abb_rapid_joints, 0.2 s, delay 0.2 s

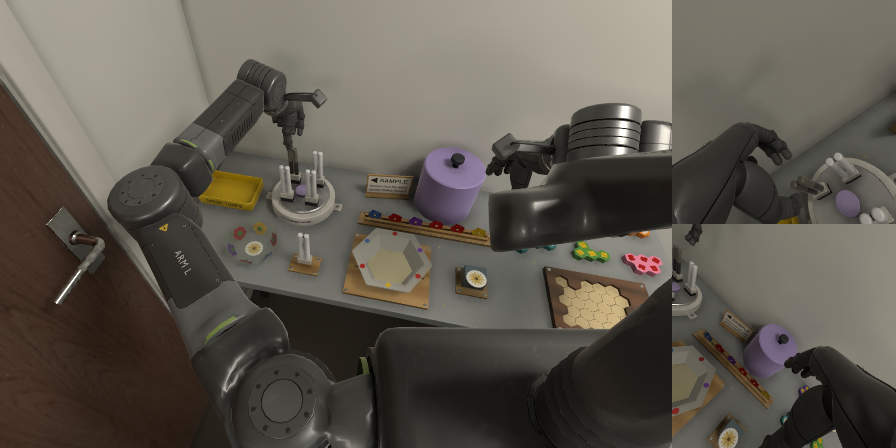R joints 104 43 -77 129 -108 98 -97, 403 -119 278, 0 0 -100, 100 0 0, 96, tips 15 -12 123, 21 106 124, 4 106 125, -13 107 122, -28 104 102. L joints 90 41 -81 67 76 -60 16, 667 275 183, 0 -1 -100, -98 20 0, 44, tips 15 -17 124, 24 -76 126, 6 -76 125, -10 -40 66, -21 -39 60. Torso joints 281. Base. Camera -50 188 741, 63 -2 -78, 0 -100 3
T_ROB_R: MoveAbsJ [103.7,42.6,-77.0,129.0,-108.0,97.8,-97.1], vmax, fine, tool0;
T_ROB_R: g_MoveTo 96.0;
T_ROB_R: Set_thumb [14.9,-12.0,123.1];
T_ROB_R: Set_index [21.1,105.6,124.2];
T_ROB_R: Set_middle [3.9,106.3,125.3];
T_ROB_R: Set_ring [-12.5,106.7,121.6];
T_ROB_R: Set_little [-28.2,104.4,102.2];
T_ROB_L: MoveAbsJ [90.1,40.8,-81.0,66.6,75.8,-59.7,16.1], vmax, fine, tool0;
T_ROB_L: g_MoveTo 44.0;
T_ROB_L: Set_thumb [14.9,-16.9,124.2];
T_ROB_L: Set_index [23.8,-75.7,125.8];
T_ROB_L: Set_middle [6.3,-76.0,125.2];
T_ROB_L: Set_ring [-10.0,-40.1,66.1];
T_ROB_L: Set_little [-21.2,-38.8,59.7];
Set_torso [280.9];
Set_base [0.0,0.0,0.0];

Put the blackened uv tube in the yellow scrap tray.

T_ROB_L: MoveAbsJ [89.3,41.2,-81.0,66.5,75.7,-58.9,15.7], vmax, fine, tool0;
T_ROB_L: Set_thumb [15.0,-17.8,124.2];
T_ROB_L: Set_index [23.8,-75.8,125.8];
T_ROB_L: Set_middle [6.3,-76.1,125.1];
T_ROB_L: Set_ring [-10.2,-39.9,65.2];
T_ROB_L: Set_little [-20.9,-38.8,59.8];
